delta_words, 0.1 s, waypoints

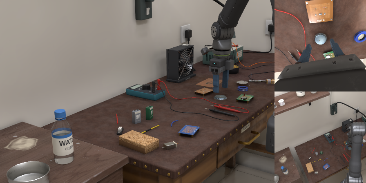R 314 506 1601, 0 100 0, 61 0 79, 65. Camera 1313, -1 31 95, 100 3 0

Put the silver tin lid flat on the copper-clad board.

R down 30 away 2 tipaway 0
